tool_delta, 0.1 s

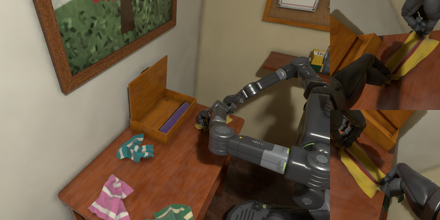R 392 944 1176, 0 100 0, -82 0 57, 0, tips 15 34 125, 21 49 125, 4 48 126, -12 47 122, -28 49 109. L 253 945 1062, 0 100 0, 36 0 -93, 0, tips 16 -35 126, 24 -48 125, 4 -49 127, -13 -47 122, -28 -49 110. Camera 982, 0 62 78, 100 0 0

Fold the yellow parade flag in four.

R496503482500500502500t502524491i498489495m500493496r500501500l500501500 L496500482500500497501t502472489i495513494m500508496r500501500l500500500
